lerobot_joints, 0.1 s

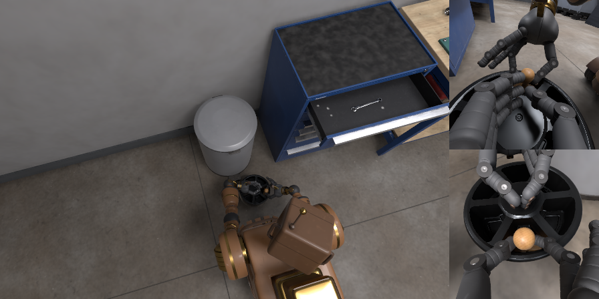R joints -16 7 90 53 -60 8, 398 -142 138, 31 62 -72, 89 -45 0, 20, tips 0 -19 144, 23 96 134, 0 19 145, -23 97 134. L joints 23 -10 33 -124 86 150, 427 -82 165, -30 -88 -37, -95 30 6, 0, tips 0 10 145, 23 -8 147, 0 -8 146, -23 -8 146. Torso joints 265. Camera 101 205 1975, 36 -7 -93, -27 -96 -3
{"right_j1.pos": -15.7, "right_j2.pos": 7.5, "right_j3.pos": 90.1, "right_j4.pos": 53.2, "right_j5.pos": -60.3, "right_j6.pos": 8.0, "right_grip.pos": 16, "right_thumb_x.pos": 0.0, "right_thumb_y.pos": -19.3, "right_thumb_z.pos": 143.5, "right_index_x.pos": 23.0, "right_index_y.pos": 96.3, "right_index_z.pos": 134.0, "right_middle_x.pos": 0.0, "right_middle_y.pos": 18.8, "right_middle_z.pos": 145.2, "right_ring_x.pos": -23.0, "right_ring_y.pos": 96.5, "right_ring_z.pos": 133.9, "left_j1.pos": 22.7, "left_j2.pos": -9.9, "left_j3.pos": 33.2, "left_j4.pos": -123.9, "left_j5.pos": 85.6, "left_j6.pos": 149.9, "left_grip.pos": 0, "left_thumb_x.pos": 0.0, "left_thumb_y.pos": 9.7, "left_thumb_z.pos": 144.8, "left_index_x.pos": 23.0, "left_index_y.pos": -7.9, "left_index_z.pos": 146.7, "left_middle_x.pos": 0.0, "left_middle_y.pos": -7.7, "left_middle_z.pos": 146.2, "left_ring_x.pos": -23.0, "left_ring_y.pos": -7.6, "left_ring_z.pos": 146.3, "t1.pos": 264.5}

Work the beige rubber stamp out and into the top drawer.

{"right_j1.pos": -14.7, "right_j2.pos": 6.9, "right_j3.pos": 90.0, "right_j4.pos": 50.3, "right_j5.pos": -62.1, "right_j6.pos": 9.0, "right_grip.pos": 23, "right_thumb_x.pos": 0.0, "right_thumb_y.pos": -24.2, "right_thumb_z.pos": 145.0, "right_index_x.pos": 23.0, "right_index_y.pos": 102.1, "right_index_z.pos": 129.3, "right_middle_x.pos": 0.0, "right_middle_y.pos": 22.5, "right_middle_z.pos": 146.5, "right_ring_x.pos": -23.0, "right_ring_y.pos": 102.3, "right_ring_z.pos": 129.4, "left_j1.pos": 23.4, "left_j2.pos": -9.9, "left_j3.pos": 30.7, "left_j4.pos": -123.9, "left_j5.pos": 84.1, "left_j6.pos": 148.5, "left_grip.pos": 0, "left_thumb_x.pos": 0.0, "left_thumb_y.pos": 9.6, "left_thumb_z.pos": 144.8, "left_index_x.pos": 23.0, "left_index_y.pos": -7.7, "left_index_z.pos": 146.9, "left_middle_x.pos": 0.0, "left_middle_y.pos": -8.1, "left_middle_z.pos": 146.9, "left_ring_x.pos": -23.0, "left_ring_y.pos": -46.4, "left_ring_z.pos": 152.3, "t1.pos": 263.5}
